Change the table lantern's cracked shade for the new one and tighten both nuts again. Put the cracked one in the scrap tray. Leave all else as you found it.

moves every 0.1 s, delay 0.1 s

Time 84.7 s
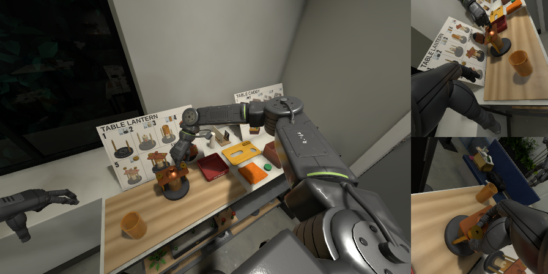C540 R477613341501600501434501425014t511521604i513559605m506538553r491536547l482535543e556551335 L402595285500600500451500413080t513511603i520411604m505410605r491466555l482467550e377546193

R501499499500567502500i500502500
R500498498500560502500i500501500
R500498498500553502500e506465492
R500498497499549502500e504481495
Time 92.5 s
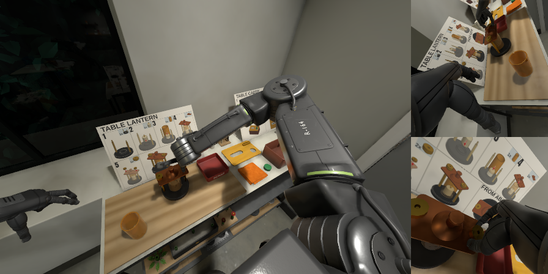C540 R477614341499600498485502599015t514520604i514558605m506538553r492536547l482535543e551538334 L402596286500600500451500413080t513511603i520411604m505410605r491466555l482467550e377546193

R502498499502572498500e416457472
R502497499502563498500i499500500e430468471
R501497499501551499500e447478474
R501497499500533500500
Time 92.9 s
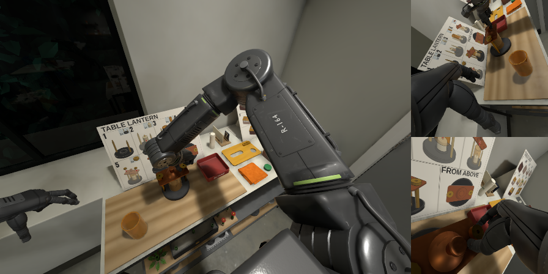C540 R478614341500600500557500582016t514520604i513559606m506538553r492536547l482535543e526524327 L402596286500600500451500413080t513511603i520411604m505410605r491466555l482467550e378546193

R501498499500518500500
Ri501499500
hold
hold
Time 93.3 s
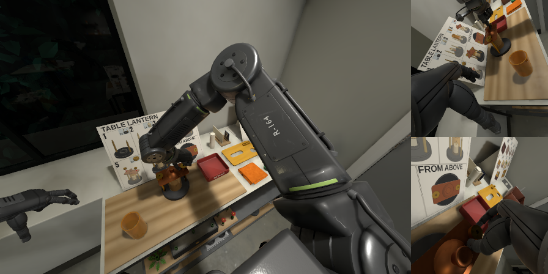C540 R477613341500600500574500568016t514520604i514560605m506538553r492536547l482535543e518521323 L402596286500600500451500413080t513511603i520411604m505410605r491466555l482467550e377546193

hold
R501500500500498500500t499504501i499500500m499499509r500498508l501497507
R501500501500496500500
R501500501500493500500t499504500i499500500
R501499500500489500500t499502499i499498499
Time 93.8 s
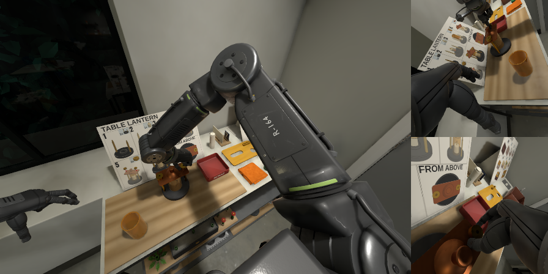C540 R477613341500600500573500569013t513522605i513560606m505536560r492534553l482533548e518521323 L402596286500600500451500413080t513511603i520411604m505410605r491466555l482467550e377546193

R502499500500479500500t500506498i500494499e506492498
R502499500500468500500i501493499m500500497r500500497l500500498
R503499500500454500500
R502499499500443500500t499508498e541498511
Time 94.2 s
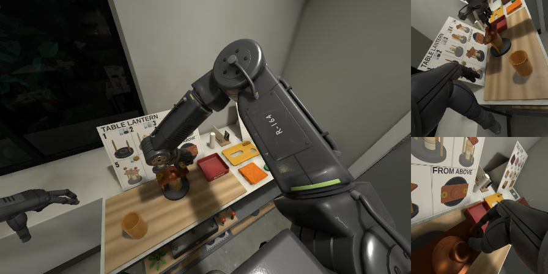C540 R477613341500600500557500582012t514523604i513558605m505536561r492534554l482532549e520519323 L402596286500600500451500413080t513511603i520411604m505410605r491466555l482467550e378546193

R503500498499436500500t498510498i500495499m501500497r500500498l501500498e562515522
R503500498500434501500t498511497i500493498r500500498e580533528
R503500499500433501500t498512497i501491498m500500497r500500498l501501498e589547525
R503499500500433501500t498512496i501489497m500500497r500500498l500500498e589555517
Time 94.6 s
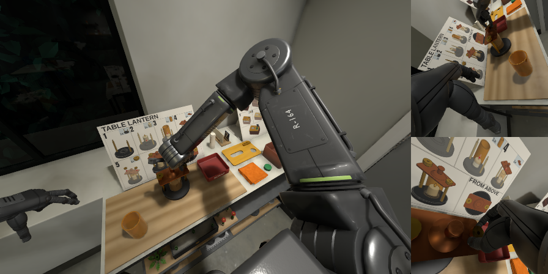C540 R477613341501600499495501600010t515524604i513557605m506537557r492534551l483532547e537521328 L402596286500600500451500413080t513511603i520411604m505410605r491466555l482467550e378546194

R503499500501433501500t498513496i502489497r500500498l500500498e582555507
R503499501501433501500m500501498r500501498l500500498e567544499
R503499501501437502500i502488497l500501499e546527495
R502499501500441502500t499512497m500501499r499501499
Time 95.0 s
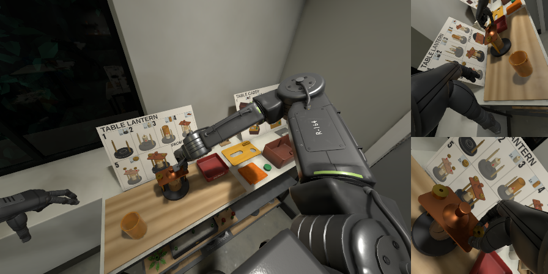C540 R477614340502600499428502569010t514525604i513557605m506537554r492534549l483533544e562537332 L402596286500600500451500413080t513511603i520411604m505410605r491466555l482467550e377546193

R501499502500445502500e510506498
R501499503500447502500
R500499503500447502500
R500499502499444502500t498512496r500501499l500501499
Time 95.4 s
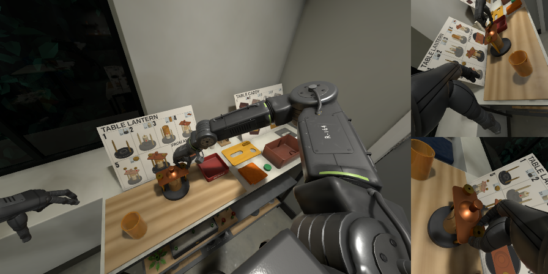C540 R478614341503600500401503512010t514525604i513557605m506538553r491535548l482534544e568541331 L402596286500600500451500413080t513511603i520411604m505410605r491466555l482467550e377546194

R500499501498439502500
R500499500498435502500e467528511
R500499499498433502500
R500499499498440502500e455513509
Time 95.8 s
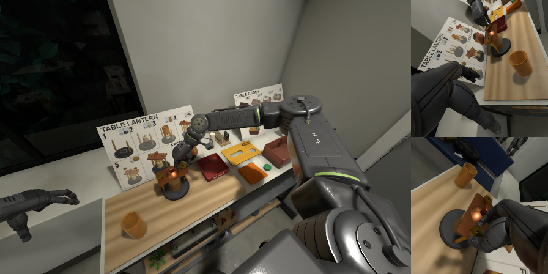C540 R477613341502600501414502449010t515525604i513557605m506538553r491536547l482535543e564550334 L402596286500600500451500413080t513511603i520411604m505410605r491466555l482467550e377546194

R499499499498451501500e458505506
R499499498499468501500
hold
R500499498500493500500
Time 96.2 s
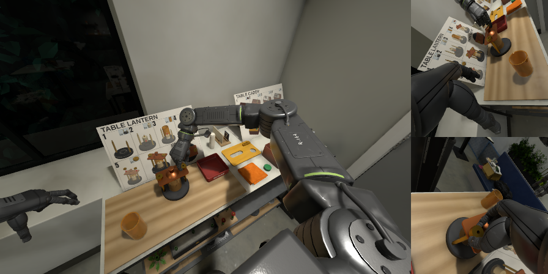C540 R478614341500600500456500410010t514524604i513557605m506538553r491536547l482535543e552553335 L402596286500600500451500413080t513511603i520411604m505410605r491466555l482467550e377546193

Rt497512496
hold
hold
R499499499500507500500t498507498i501494498
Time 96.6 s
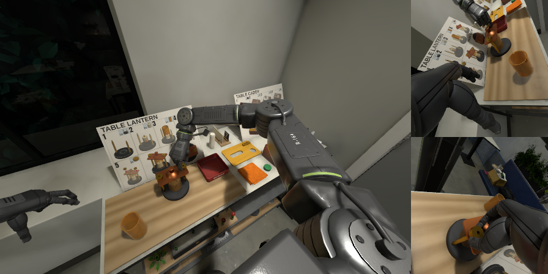C540 R477614341500600500462500408011t514524604i513556605m506538553r491536547l482535543e550553336 L402596285500600500451500413080t513511603i520411604m505410605r491466555l482467550e377546193

R499499499500517500500t500501500i500499500e510496499
R499499500500535500500t500499500i500501500
R500499500500552500500i500502500
R501499500500564500500t500499500i500503500e545483490
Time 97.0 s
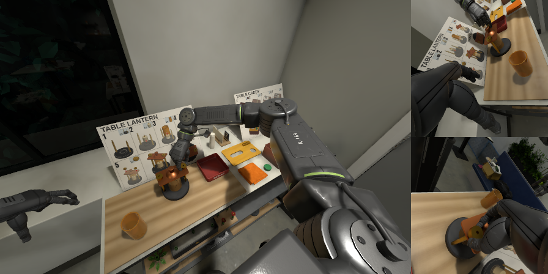C540 R477613341500600500448500415013t514521605i513557605m506538553r491536547l482535543e553552335 L402596285500600500451500413080t513511603i520411604m505410605r491466555l482467550e377546193

R502499499500569501500t501499500i500502500
R501498498500564502500t501499500
R501498497500557502500t500498500m500499503r500500501l500500502
R500498497500551502500m500499504e504469493
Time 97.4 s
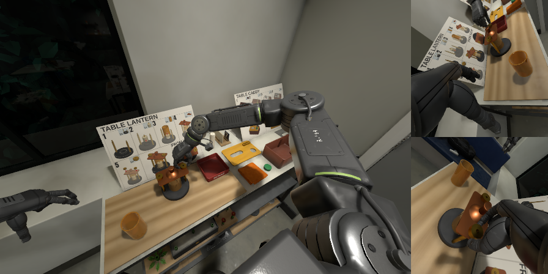C540 R477614342502600501404502471016t514520604i513560605m506538553r491536547l482535543e566545332 L402596285500600500451500413080t513511603i520411604m505410605r491466555l482467550e377546193

R500499496499550502500r500500501l500500502e503490497
R500499497499551502500m500500502r500500501e507511500
R500498499500555502500t499499500m500500503r500498505l500500501
R500498502502562502500l500500501
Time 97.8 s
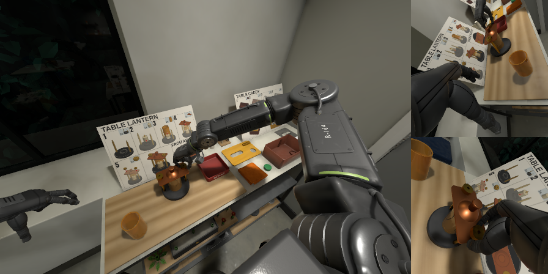C540 R478614340502600499404502528017t514519604i513560605m506537557r491536549l482535545e568540331 L402596286500600500451500413080t513511603i520411604m505410605r491466555l482467550e377546193

R499497502502568501500r500499503l500500501e469509511
R498497501502571501500l500500501e449496511
R499498500502572501500e432476507
R499499500502573500500m500500501r500500501l500500501e419460499
